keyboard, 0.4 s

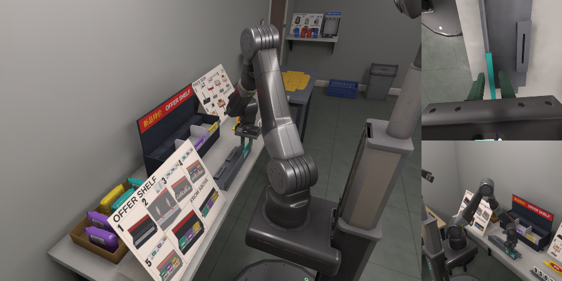R 149 734 1070, 0 100 0, -90 0 44, 26. Base. Camera 784, -2 54 84, 100 4 0

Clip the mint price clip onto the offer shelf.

> x26
